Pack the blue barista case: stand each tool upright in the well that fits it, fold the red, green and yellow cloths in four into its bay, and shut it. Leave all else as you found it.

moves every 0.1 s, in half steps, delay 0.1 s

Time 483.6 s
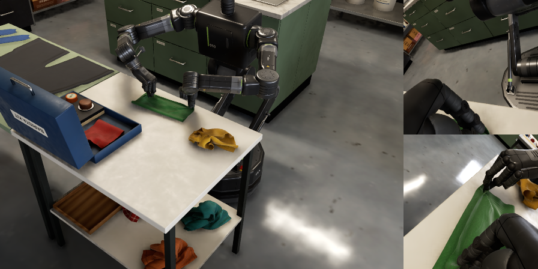C537 R445752658503600498588496454000t514540625i524550626m504549626r490543556l478541551e411718743 L494752635499600506510506401000t512455624i524453624m507447627r490457556l478459551e570705608

R502508507 L505506506
L503504503t504490496i498505498m499511495
L504502501t504488496i498506498
Lt504485494i497507497m498512494
Lt504483493i497508496m498513493
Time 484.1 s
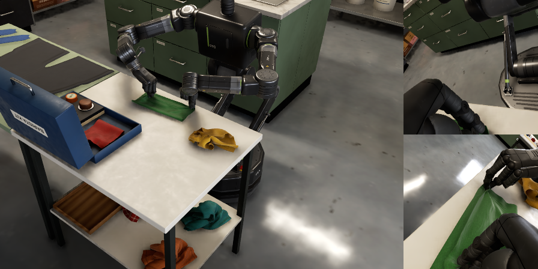C537 R445753660503600498588496453000t514540625i524550625m504549626r490543556l478541551e410719744 L495753636499600505508505400000t513456624i524453625m507448627r490457556l478459551e569704608

R502500501 Lt504481492i497509496m498514493
Lt505479491i497511495m498515492
Li496510496
hold
hold
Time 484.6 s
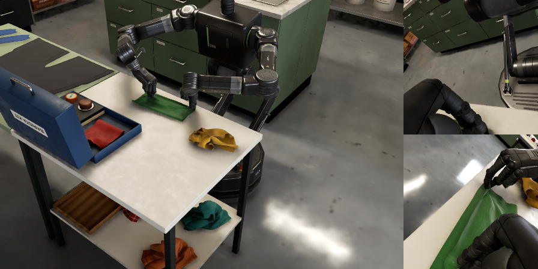C537 R445754660503600498588496453000t514540625i524550625m504549626r490543556l478541551e410719744 L495753636500600505508505400000t514456624i526454624m508449627r490457556l478459551e569704608

hold
R499498502 L501500502
R497498503t502515494i498494497m502495496r500499502l500500501 L501500504t503486494i498505498m498508495r500500502l500500501
R496498505t501498498i501508500m502509499r500496504l501499503 L502500507t502502499i501493501m499497498r500502506l501503503
R496500505t500484500i500518501m502518500r500498508l501498507 L502500507t501514500i501485501m500487499r500502505l501503506
R497498503t500481500i500519500m501521500r500499505l500499504 L502498507t502516501i501482501m499485500r500501507l501501506
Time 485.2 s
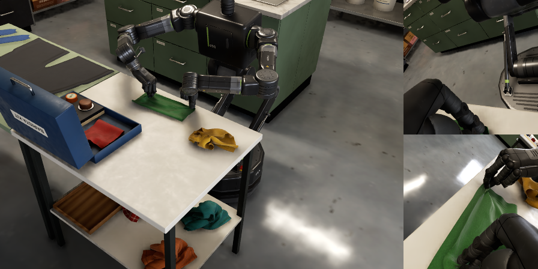C537 R445754660503600498588496453000t515540624i524552626m505551625r490541558l478541552e410719744 L495753637500600505508505400000t513456624i523452625m507448626r490458559l478460552e569705608

R495498503i499516499r500500503 L500498506t501514501i499487498m499487500l500499504
R495496503t500494500i500507499m500506500r500500502l500500502 L500496508t500506500m499496499r500501503l500500503
R496498505i500502499 L502498509t500501500i500498500r500500502
R497498503r500500502 L502498509m500502500r500500501l500500501
R497498503l500500501 L501498511
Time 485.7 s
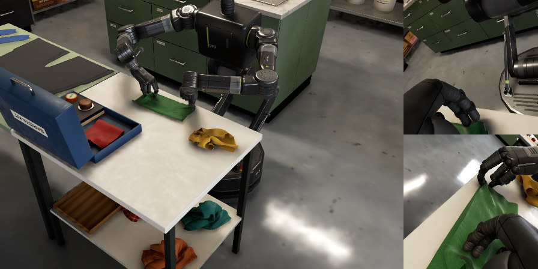C537 R443754661503600498588496453035t515522624i524572625m506572625r490540564l478540558e410719745 L495753638500600505508505400024t515472624i523434625m506433625r490460566l479461559e569705608

R497498503r500500501l500500501 L501498511
R497498503 L501498511
R497498503 L501498511
L501498511
R499498502
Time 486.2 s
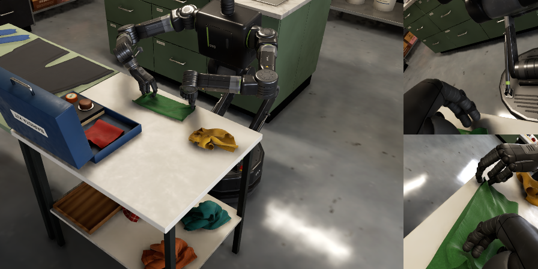C537 R442754661503600498588496453035t515522624i524572625m506572625r490540566l478540559e410718746 L495753641500600505508505400023t515472625i524434625m506435625r490460566l479461560e569705608

hold
hold
hold
R502490501 L501490502
R502482501 L501482502
R502472501 L502472501
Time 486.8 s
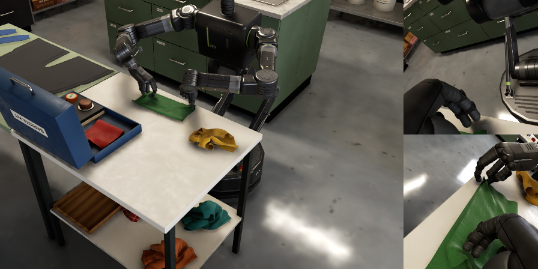C537 R441753661503600498588496453035t515522624i524572625m506572625r490540566l478540559e410718746 L494752642500600505508505400023t515472625i524434625m506435625r490460566l479461560e569705608

R501466502 L502468499
R499460502500506500500 L499462496502490501500
R498458501498512499500 L498460491502480501500e513478498
R495456503499518498500 L497458489502472501500e524474497
R493454504499520498500 L498456487502466501500
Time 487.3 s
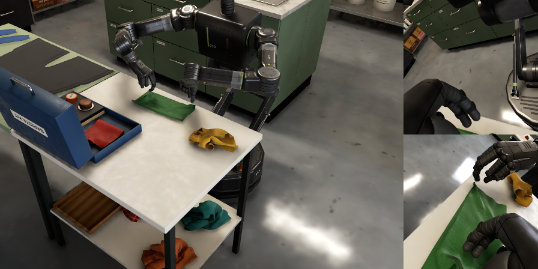C537 R441744662504600497586495449035t515522624i524572625m506572625r490540566l478540559e409715746 L494744640499600506516506402023t515472625i524434625m506435625r490460566l479461560e570701608

R491456504499522498500 L498456487502464501500
R491456502497520497500 L498456485501466502500
R491456502497520497500e496478515 L496458486501466502500
R493456502499520498500 L498460487502466501500
R495462503499518498500 L497464489502472501500
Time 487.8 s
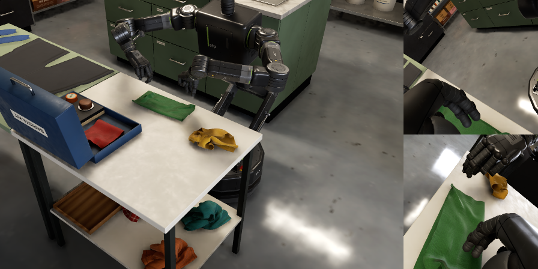C537 R438733662506600495575492434035t515522624i524572625m506572625r490540566l478540559e408711751 L493733637496600507545508411023t515472625i524434625m506435625r490460566l479461560e578696607

R498472501498512499500 L498474491502480501500
R498486501 L501486496
R499494502500502500500 L502494499500496500500
L501498502
hold
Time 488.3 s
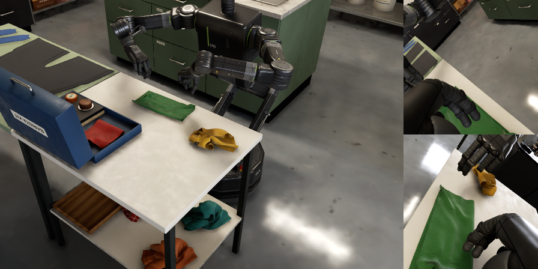C537 R437729662506600494569491429035t515522624i524572625m506572625r490540566l478540559e407708753 L492729635495600507556509418023t515472625i524434625m506435625r490460566l479461560e581694607

hold
R508508500502504501500t500505500i500496500m500496500 L494498500499498502500t500505500i500495500m500494500
R515520498501510502500 L484498497t500507500i500494500m500493500
R521534498503516503500t500505500m500496500 L474498497500494500500
R528544498505520504500t500504500i500496500m500496500 L466498494500492500500
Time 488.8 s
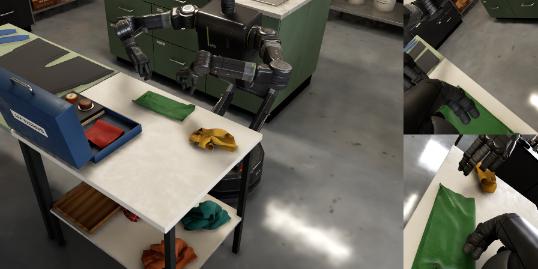C537 R439732662505600494566492425027t515526624i524568625m506568625r490540566l478540559e408709753 L490729635495600507557509418033t515477625i524429625m506429625r490460566l479461560e580694607

R530550496505522504500 L462498495500492500500i500499500
R530548496505524504500t500505499i500499500 L462498495500492500500e468490501
R526544497503522503500t500501500i500499500 L464498496500492500500
R521538498503518503500t500504499i500498500m500498500 L468496495500492500500
R516536501503512503500t501510497i499495499m500495498r500500497l501500498 L474498495499492502500
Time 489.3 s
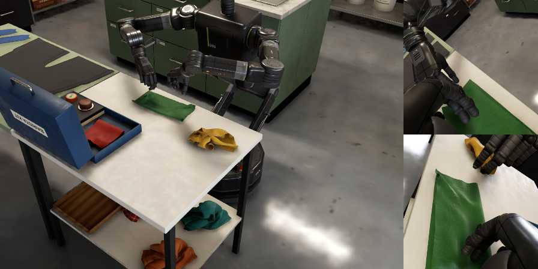C537 R446744661501600498551498414019t515531624i524565625m506565625r490540566l478540559e408712754 L480729633495600507563509423036t515479625i524428625m506428625r490460566l479461560e572692607

R510530501501510502500t500498500i500500501m501500500r500500501l501500500e502504501 L478498496498492501500
R508526500501508502500i500501501m500502501r500500501 L483498495500492500500
R506522500 L486498498500494500500
R504520501500502500500 L492500500500496500500
R502516501 L494498498499496502500
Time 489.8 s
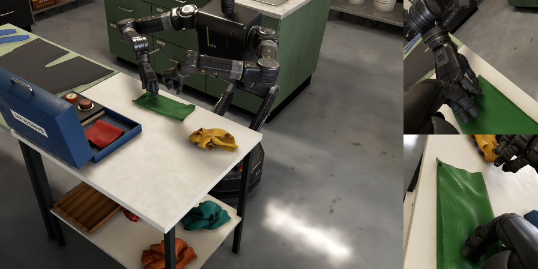C537 R448752661500600500545500411020t515530624i523564626m506564625r490540566l479540559e409714754 L475729632494600507568509427036t515479625i524428625m506428625r490460566l479461560e568692608

R502510501 L496496499499496502500
R502506501 L498498499500496500500
R502502501
hold
hold
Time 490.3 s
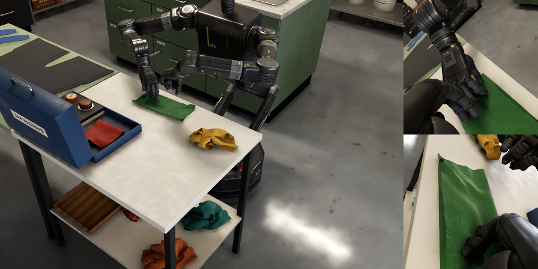C537 R448754661500600500544500410020t515529624i523564626m506564625r490540566l479540559e409715754 L473729632494600506570509429036t515479625i524428625m506428625r490460566l479461560e568692608

hold
R501498504t500494501i500507500m500506500
R500498506t500486501i500514499m500511500
R498498506t500484500i500516499m500511500
R498498506t500486500i500508500
R498500506t500491499i500501500
R500498506i500498500
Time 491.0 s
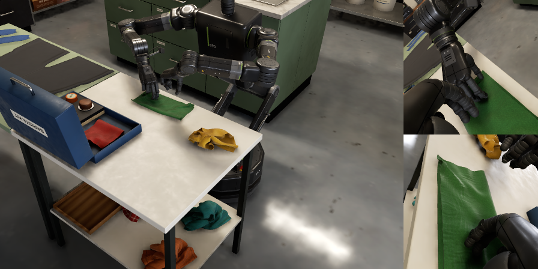C537 R447754662500600500544500410050t515513624i523579625m506576625r490540566l479540559e409715755 L473729632494600506570509429036t515479625i524428625m506428625r490460566l479461560e568692608

R500498506t500498499i500498500
R500498506t500506500m500498499
R500498506t501514500i500496500m500495499r500500498l500500499
R498498506t501521498i500493499m500492498r500500497l500500497
R498498506t501519497i499493499m500492498
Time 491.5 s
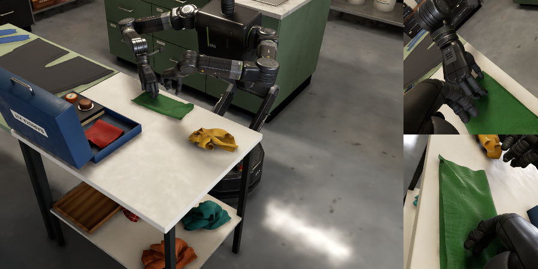C537 R447754663500600500544500410039t516519624i523575625m506573624r490540565l479540558e409715757 L473729632494600506570509429036t515479625i524428625m506428625r490460566l479461560e568692608

Rt500509498i500495499m500494499r500500497l500500498
Rt500501500i500498500r500500497l501500498
Rt499496502m500499502r500500497l501501498
Rt499496502i500500501r500500497l500501498
Rt500497501r500501498
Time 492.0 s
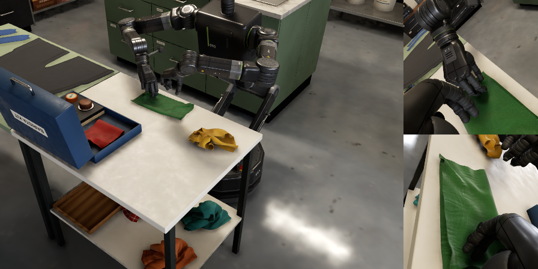C537 R446754664500600500544500410022t516530623i523569624m506566624r490540560l479540554e409715758 L473729632494600506570509429036t515479625i524428625m506428625r490460566l479461560e568692608

Ri500499500r499502500
Rm500499500r499501501l500500501
Rt500498501r500500502l500499502
R502494501r500499503l500499503
R502488501
R502478501r500500502
R502468501t500497500i501502500m500505500r500500502l500500502
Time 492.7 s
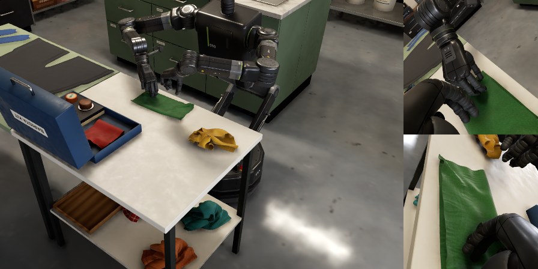C537 R446753664500600500544500410025t515527624i523568625m506565625r490540562l478540557e409714758 L473729632494600506570509429036t515479625i524428625m506428625r490460566l479461560e568692608

R502462501t500491500i501507501m500511500r500500502
R504460501t500491500i500508501m500511500r500500502
R502464501r500500502l501500501
R502472501
R502482501
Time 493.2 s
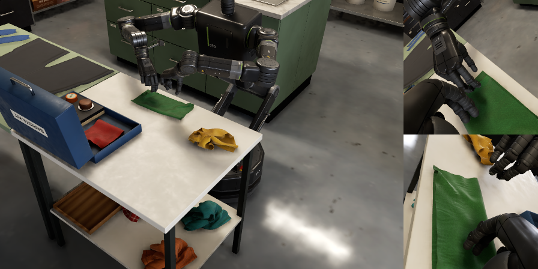C537 R446745664500600500544500410043t515518624i524576626m506577625r490540565l478540559e408712756 L473729632494600506570509429036t515479625i524428625m506428625r490460566l479461560e568692608

hold
hold
hold
B499496500
B497484500
B495470500
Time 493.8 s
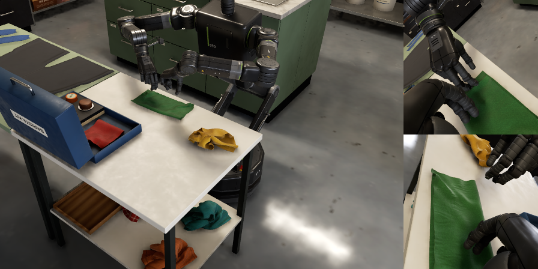C537 R446743664500600500544500410045t515517624i523576626m506577625r490540566l479540559e408711756 L473729632494600507570509429036t515479625i524428625m506428625r490460566l479461560e567692608

B494463500
B494467500
B496480500
hold
hold
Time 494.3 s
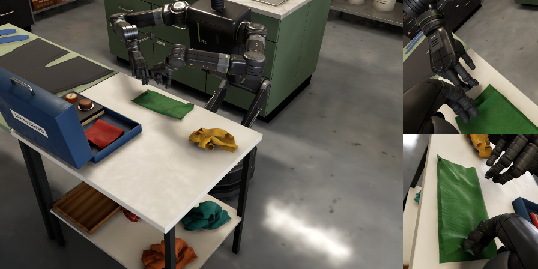C537 R434743676500600499544499410045t515517624i523576626m506577625r490540566l479540559e397711767 L461729644495600506570508429036t515479625i524428625m506428625r490460566l479461560e557691619

hold
hold
hold
hold
hold
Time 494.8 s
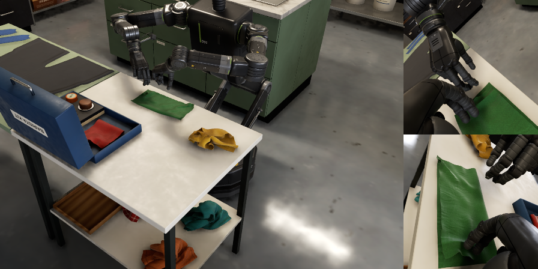C537 R436743674500600500544500410045t515517624i523576626m506577625r490540566l479540559e398711767 L463729642494600506570509429036t515479625i524428625m506428625r490460566l479461560e557692619

hold
R504496499500508500500t500502500i500498500 L501498498i500499500
R502494499501516498500t500503500 L496500499501500498500
R502492499501528498500t500509499i500495499m500496499r500500499l500500499 L492500500
R503492497499534498500t500501500i500499500m500499500r500499500l500499501 L490500499501500496500
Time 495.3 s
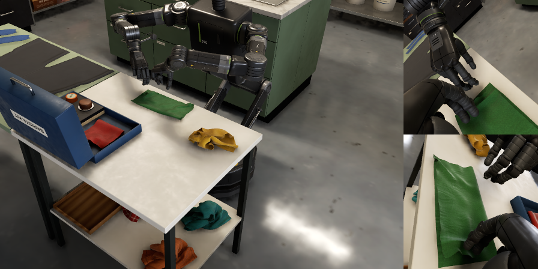C537 R436743674500600500539500408042t515519624i523575626m506577625r490540566l479540559e397711767 L463729642495600507570509429037t515479625i524427626m506428625r490460566l479461560e556692619

R505490497499538498500t500506499i500496499m500497500r500500499l500499500 L488500497503500497500
R505490497499540496500t500497500i500501500m500499501r500500501l500500501 L489502495503500497500
R505490497501540496500 L491502495501498496500
R505490497501540496500t500496501 L490500497501498496500
R505490497499538498500 L488500497501500496500
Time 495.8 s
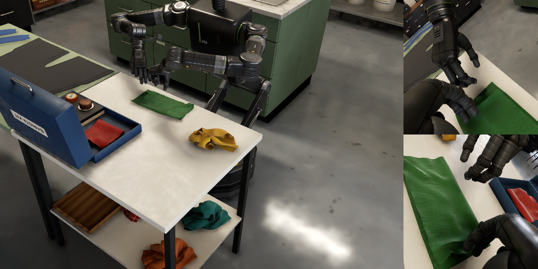C537 R436741674504600499507499400037t515522624i523573625m506574625r490540566l478539560e397711766 L459730641498600508570507429037t515479625i524427626m506428625r490460566l479461560e552692620

R506490495499538498500 L488502497503500497500
R506490495501540496500 L488502497501500496500
R505490497501540496500 L489500495501500496500
R505490497501538496500 L488500497501500496500
R505490497499538498500 L490502497
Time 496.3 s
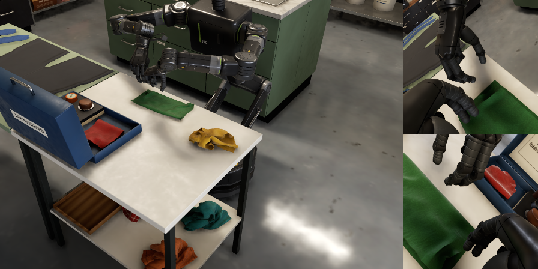C537 R437739672506600497472499404039t515520625i523573625m506574625r490540567l478539560e398711761 L456731640502600510571506430037t515479625i524427626m506428625r490460566l479461560e547692621

R505492497499538498500e504496466 L487504500501500496500
R505494497499540498500 L483504501503498497500
R505498497499540498500 L478504504504498495500
R507502496497538497500 L475506507502498494500
R505502497495538496500 L472508509502498494500
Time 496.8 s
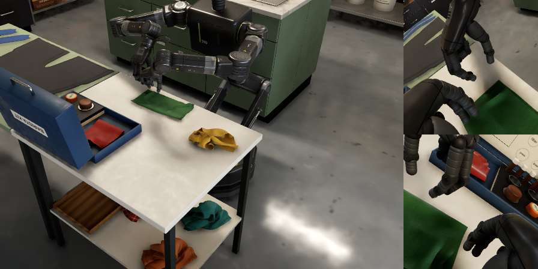C537 R438738671508600494441500419039t515520625i523573625m506574625r490540567l478539560e399711752 L452732640505599512571505430037t515479625i524427626m506428625r490460566l479461560e541693623

R505502497495538496500 L472508509503498497500
R507502498497538497500e509500463 L472508509503498497500
R507502496497540497500e505480462 L472506511502498494500
R506500495495540496500e504466466 L472506511502498494500
R505502497495538496500e503462468 L472508511501498496500
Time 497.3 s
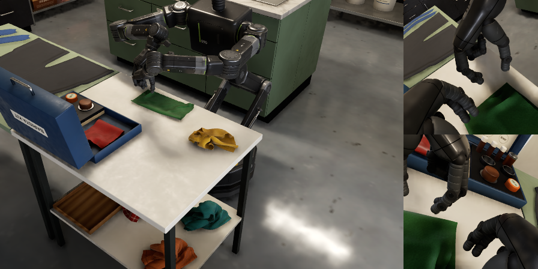C537 R439739670508599487417499444039t515520625i523573625m506574625r490540567l478539560e401711743 L444735642510598515573503431037t515479625i524427626m506428625r490460566l479461560e531694627

R507506498495538496500e506460466 L469512512503498497500
R507510498497538497500e508462465 L466520515504498495500
R507514498496540499500e511466462 L460528522504498493500
R507518498496538499500e513470462 L457536525502498492500
R507518498496532499500e511474468 L464532523502498494500
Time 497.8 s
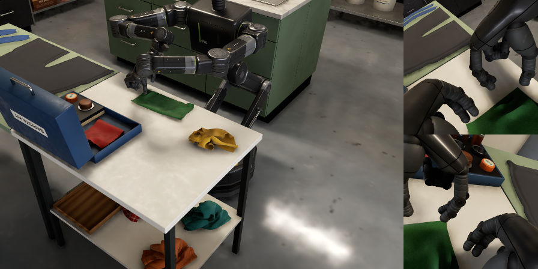C537 R440741669505598481403500475039t515520625i523573625m506574625r490540567l478539560e402702735 L435739646515597518574501433037t515479625i524427626m506428625r490460566l479461560e520695634

R504512499496524499500e509476478 L474522517
R504506501e505486489 L487510509
L497502503500500500500
R502498501500500500500
R502498501
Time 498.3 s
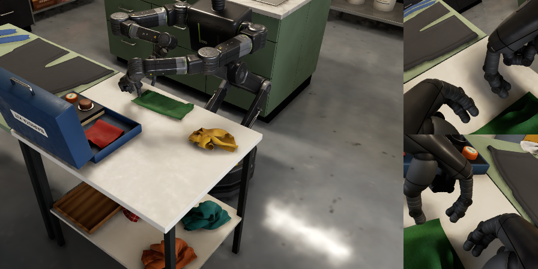C537 R440744669502597477400500492039t515520625i523573625m506574625r490540567l478539560e404697730 L429745649517597519575500433037t515479625i524427626m506428625r490460566l479461560e511698641

hold
R502502499t500499500i500502500m500501500 L503500503
R501508496501500498500e500494500 L501506502
R499516496e500488500 L499514504
R496522493501500496500t500499500e499490502 L496522507499500498500
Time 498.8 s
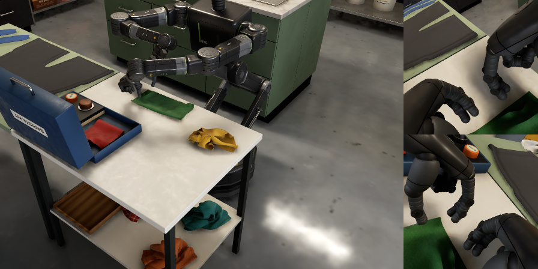C537 R440746668503597478400501492041t515519625i523575625m506575625r490540567l478539560e404697730 L429746649518597519575500433037t515479625i524427626m506428625r490460566l479461560e511698641

R498526493e497504503 L495526509497500497500
R497526495499500496500e499512504 L496524507
R499522496 L499520504
R501516498 L503516503
R504510501 L504512501
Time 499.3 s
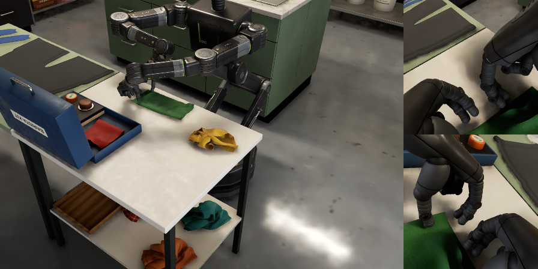C537 R439753667506597478400504493042t515518625i523575625m506575625r490540567l478539560e404698731 L427752651519597518575498433037t515479625i524427626m506428625r490460566l479461560e508701644

R504508501 L504508499
hold
Lm500499500
L504500501
Rm500501501
R504502501 Lm500499501
Rt500503500i500498501m500498501 Lt500497500i500503500m500501501
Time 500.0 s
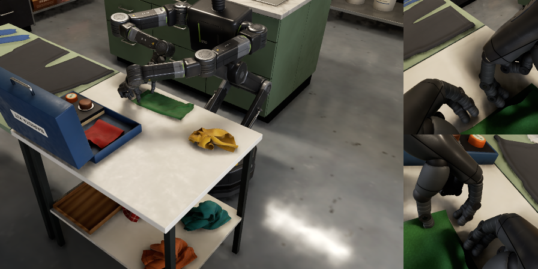C537 R439754667505597478400503493041t515518625i523575625m506574625r490540567l478539560e404699731 L427754651519597518575498434037t515479625i524427626m506428625r490460566l479461560e508702644

R506502500t500506499i500496500m500496500 L504500499t500494500i500505500m500504501
R508502500t500506500i500495500m500495500 L507502498i500506500
R510502501i500494500m500495500 L510502495t500495500i500506500m500505500
R512502501t500503500i500495500m500496500 L510502495t500495500i500506500m500505500
R512502501t500504500i500495500m500496501 L510502495t500495500i500506500m500505500
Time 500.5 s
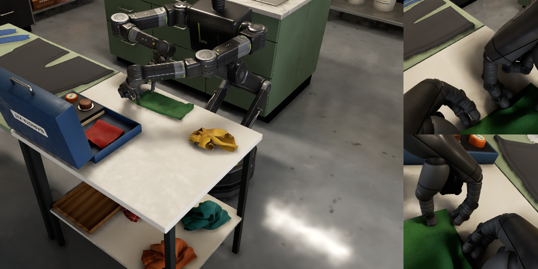C537 R440754667505597477400503492030t515525624i523569626m506569625r490540567l478539560e404699730 L428754650519597518575498433024t515472625i524434626m507432625r490460566l479461560e509703644

R510502501t500504500i500494500m500496501 L510500495t500496500i500506500m500504501
R510502501t500504500i500495500m500496501 L510500495t500495500i500506500m500504501
R512502501t500504500i500494500m500496500 L510500495t500495500i500506500m500504501
R512502501t500504500i500494500m500496500 L510502495t500495500i500506500m500505500
R512502501t500504500i500494500m500496501 L510502495t500495500i500506500m500505500
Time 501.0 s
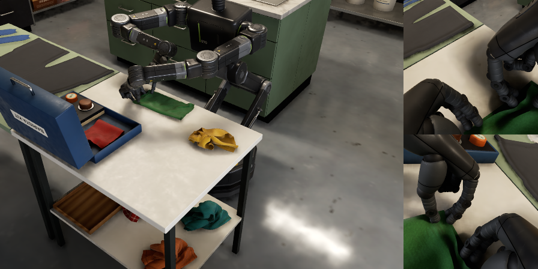C537 R442754667505597477400503493017t515530624i524561626m507564625r490540567l478539560e405699729 L429754649519597518575498433008t516465625i524444626m507439625r490460566l479461560e510703642

R510500501t500505500i500494500m500496501 L509502496t499495500i500507499m499505500
R510500501t500505500i500493500m500496501 L507500496t499495500i500507499m499505501
R510502501t500505500i500493499m500495500 L507500496t500494500m500505501
R510502503t500505500i500492498m500495500 Lt500494499i499503499m500505500
R508502502t499505500m500495501 Lt500493499m500505500
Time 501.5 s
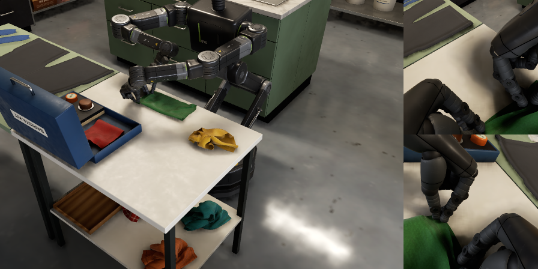C537 R443754667505597477400504492001t516537625i524551626m507556625r490540567l478539560e405700727 L430754648519597518575498433000t515459625i525452625m506448625r490460566l479461560e511703641

R506500502t499505500m500496501 Lm500505500
Rt500506499m500495500 Lt501493498i499504499m500502499
Rt500507500m500495500 Lt502482494i497507497m499507496r500500497l500500498
Rm500495500 Lt503474490i496511495m499511494l501500497
Rt501506497i499498499m499498499r500500499 Lt503474489r500500497
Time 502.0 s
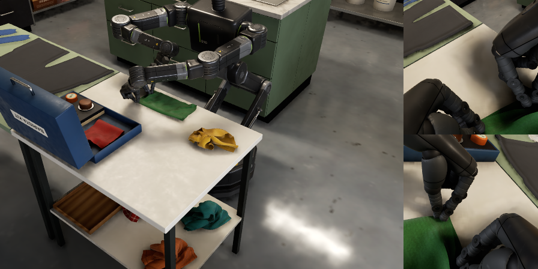C537 R444754667505597477400504492000t514541626i525549625m507549625r490540567l478539560e406700727 L430754648519597518575498433000t514457625i524452625m506450625r490460565l478461559e511703641

Rt502517494i497492497m499493497r500500497l501500498 Lr500500497l501499497
R504502501t502524490i496489495m498490494l501500497 L504500499t502475490r500500497
Rt502525490i495488495m498489494r500500497 Lr500500497l500500498
Rr500500497l501500497 Lr500500497l500500498
Rr500500497 Ll500500498
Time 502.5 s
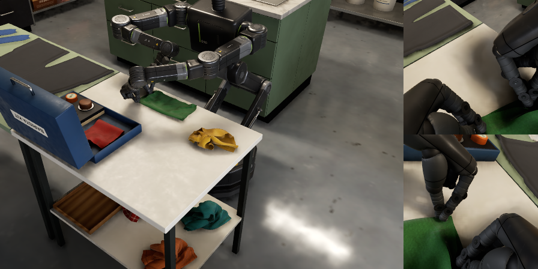C537 R444754667506597478400504492000t516547624i525549625m506546624r490540563l479539557e406700727 L431754648519597518575498433000t516456625i526453625m508450625r490460560l479460555e512703641

Rt499515494i497489496m498495498r500500497l500500498 Lt499501499i498497501m498500500r500499499l500499499
Rt499513495i497490496m498497499r500500497l500500498 Lt499502499i498496501m497499500r500499502l500500502
Rt499510497i497491497m499498500l500500498 Lr500500504l500501504
Ri497493497m500498499r500501497l500501498 Lt501498498i499500500r500500505l500501504
Rt501511496i498492497m500497499l500501498 Lt501495498i499502499m500501500r500500503
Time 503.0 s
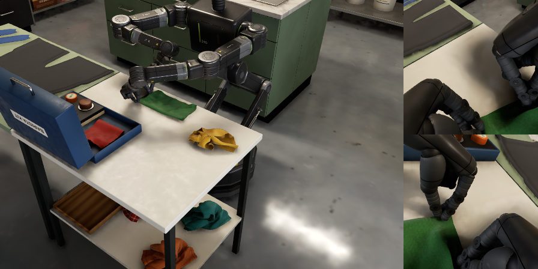C537 R444754667505597478400504492000t515547625i524550626m506544624r490540559l479539553e406700727 L431754648519597518575498433000t515459625i524449626m506450625r490459562l478461556e512703641

Rt501513495i497490496m500496498 Lr499500500l501500500
Rt501515494m500495497r499501499l500501499 Lm500501500r500500498l501499498
R502498499t501518493i495489496m499494497 Lt501495499
R505494497501500502500t500520492i494488495m498493496r500502499l500501499e505486491 L504496499r500499498
R507490498t500516494i495490496m499495497e505476489 L507490496502500501500l500500499
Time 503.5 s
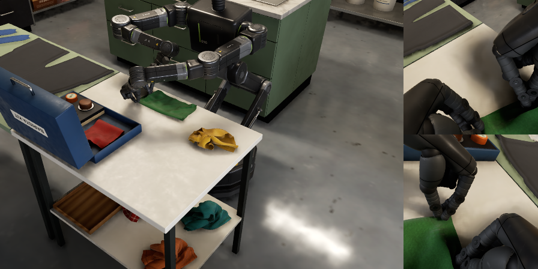C537 R444754667505597478400504492000t516548624i526549625m505544624r490541556l478541551e406700727 L431754648519597518575498433000t515458624i524449625m506450625r490459562l479460556e512703641

R509482496499500504500t500509497i496493498m500498499e508472486 L512484495503500503500
R512478495498500506500t499510496e509472482 L512478495503500505500
R512476493500500506500t500513495i495491496m499497498r499501500e512470479 L512476495503500505500e515488486
R512476493500500506500t500515494i496489496m499496498e514470479 L512476493503500505500
R512476495498500506500t501516493i496488495m500495497e513470483 L512476495503500503500m500502499
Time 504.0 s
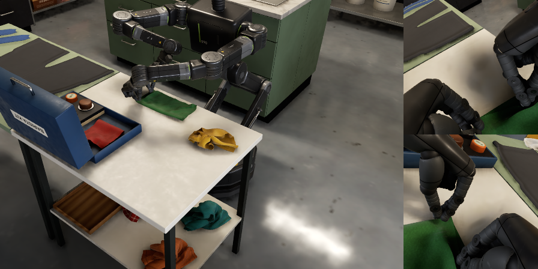C537 R446750666501598478400500492000t516548624i525550626m505544624r490543556l478542551e408693723 L433750646516597520575501433000t515457624i524449625m506450625r490459561l479460555e515701638

R512478495498500506500t501518492i495488495m500494496e513470483 L512478495505500504500
R512478495500500506500t499494500i497501500m501507501r500499502l501499502e516468482 L512478495505500504500
R510478495500500506500r500498505l501498504e515470484 L512478493503500505500
R509482496t498493501i499500500m500507503r500498506l501498506e514470489 L509480496503500503500
R507486498499500504500t498496500i500498499m500505503r500499505e508476494 L507488498
